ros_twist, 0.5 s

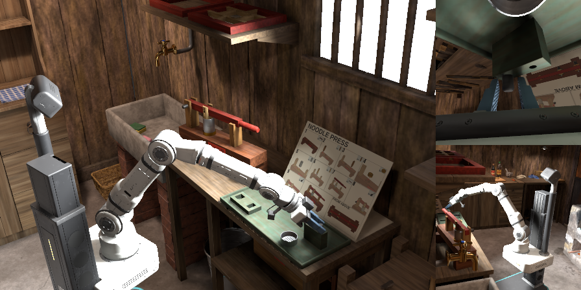R 407 -676 89, 44 -57 -70, 79 61 0, 30. Camera -791 -1380 1129, 64 61 -47, 67 -74 -5

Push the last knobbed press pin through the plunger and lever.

twist: {linear: {x: 0.001, y: -0.001, z: 0.001}, angular: {x: 0.00, y: 0.00, z: 0.00}}
gripper: {position: 0.006}
